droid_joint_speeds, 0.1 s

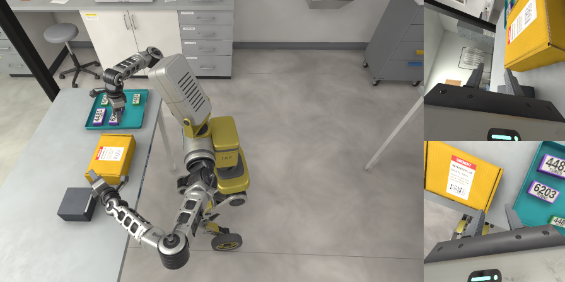R joints 130 46 -96 106 -64 94 37, 404 -166 182, 20 9 -97, 41 -91 0, 45. L joints 134 64 -138 121 38 9 -23, 478 122 141, 55 -82 -18, -17 10 -98, 45. Torso joints 269. Base. Camera 63 729 1049, -7 -62 -78, -99 13 -2

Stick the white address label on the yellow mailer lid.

done
